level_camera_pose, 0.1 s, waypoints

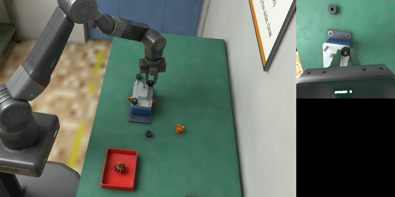R 79 1072 1049, 0 100 0, 99 0 15, 26. Base. Camera 1175, 5 75 66, 100 -6 0
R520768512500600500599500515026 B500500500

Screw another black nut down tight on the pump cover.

R520768512500600500600500491000
